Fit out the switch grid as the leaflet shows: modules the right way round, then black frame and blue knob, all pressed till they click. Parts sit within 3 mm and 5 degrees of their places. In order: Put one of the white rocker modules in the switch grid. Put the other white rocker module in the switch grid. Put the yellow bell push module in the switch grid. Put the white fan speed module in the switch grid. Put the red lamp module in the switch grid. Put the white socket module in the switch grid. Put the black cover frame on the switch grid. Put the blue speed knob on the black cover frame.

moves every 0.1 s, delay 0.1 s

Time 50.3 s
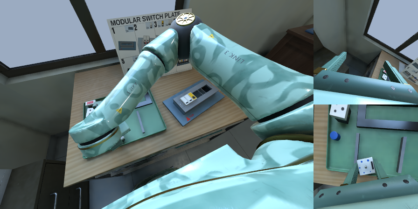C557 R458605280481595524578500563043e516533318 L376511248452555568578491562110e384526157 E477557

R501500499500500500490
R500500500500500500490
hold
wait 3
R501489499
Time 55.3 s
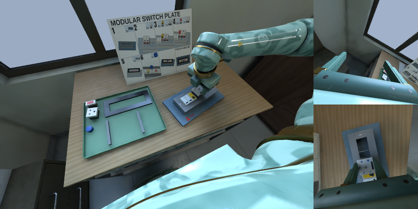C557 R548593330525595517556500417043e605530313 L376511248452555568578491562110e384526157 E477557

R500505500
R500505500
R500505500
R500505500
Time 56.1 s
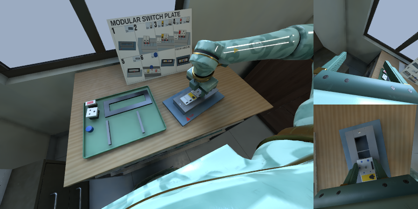C557 R548598330525595517556500417043e605532313 L376511248452555568578491562110e384526157 E477557

R500504500
R500506500
R500508500
R500511500
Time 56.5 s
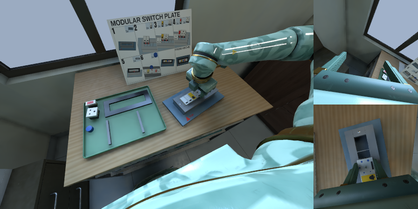C557 R548599330525595518556500417043e604532314 L376511249452555568578491562110e383526157 E477557

R500500500
hold
hold
hold
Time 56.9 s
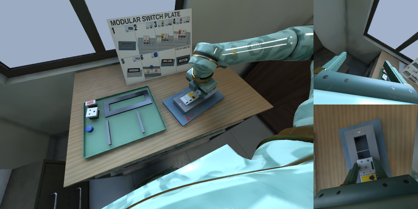C557 R548599330526595518556500417043e604532313 L376511248452555568578491562110e383526157 E477557

hold
hold
R500500500500500500500
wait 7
R500500500500500500514
hold
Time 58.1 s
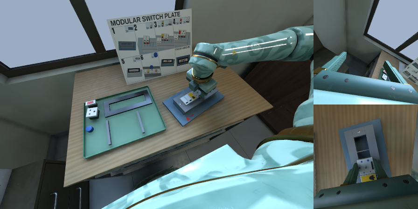C557 R548599330526595518556500417043e604532313 L376511248452555568578491562110e383526157 E477557

hold
hold
R498489498
R494479497500500501500
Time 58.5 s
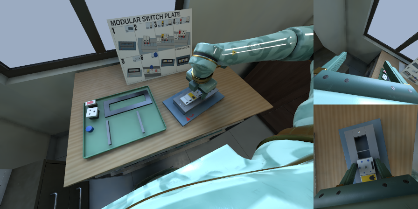C557 R548599330526595518556500417057e604532313 L376511248452555568578491562110e383526157 E477557

R481474495500499502500
R467476493501497502500
R454484493504493504500
R446493493506489507500
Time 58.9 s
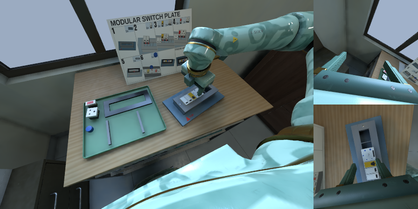C557 R540590328523595519558502419057e599528317 L376511248452555568578491562110e383526157 E477557

R443498493508485509500
R443499494509481509500
R442500494511478508500e458498514
R442500494512477507500
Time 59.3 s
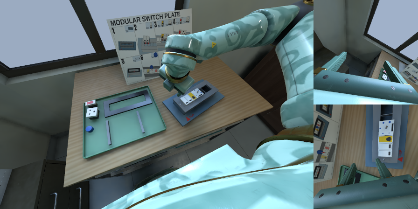C557 R513588325505594535575519437057e582528325 L376511248452555568578491562110e383526157 E477557

R442499494512477506500
R443498494512478503500
R444499493511479500500e446490501
R444499492509479496500e444482496
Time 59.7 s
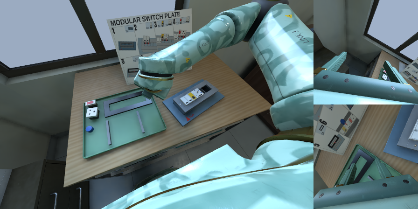C557 R489587322486586549589532468057e561526329 L376511248452555568578491562110e383526157 E477557

R445499492506480493500e446485492
R445499492505481490500
R446500492504481489500
R445500492504481489500
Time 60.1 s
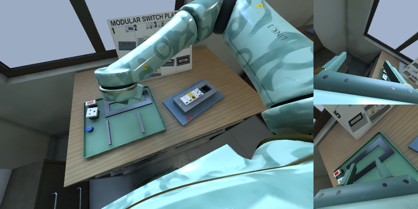C557 R465587319483584552598522497057e538521326 L376511248452555568578491562110e383526157 E477557

R446500492504482490500
R446499491503483491500
R445499491503485492500
R446500492503489494500
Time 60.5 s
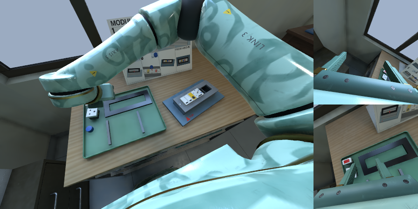C557 R445587315483584552598508520057e517520317 L376511248452555568578491562110e384526157 E477557

R449504495502492497500
R455507498501495499500
R471511502
R486513505
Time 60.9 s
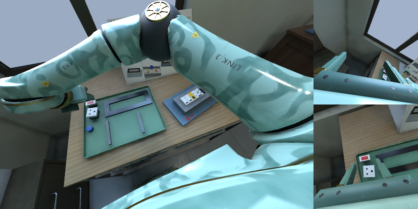C557 R422589313482584552595500532057e501525305 L376511248452555568578491562110e384526157 E477557

R495509506
hold
hold
hold
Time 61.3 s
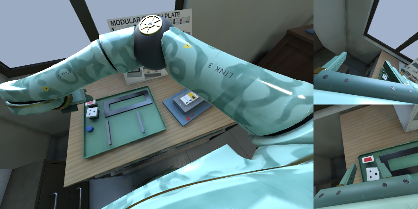C557 R420593314482584552595501532057e498529303 L375511248452555568578491562110e384526157 E477557

hold
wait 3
R501508503
R502517506500500499500
R501522510
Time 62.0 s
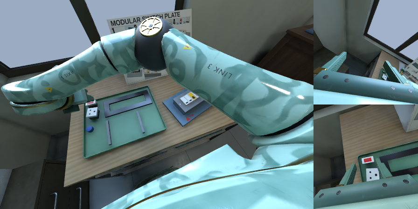C557 R420595315481583552595501532057e498530303 L375511248452555568578491562110e384526157 E477557

R499522511
R498518510
R498512507
R499505504
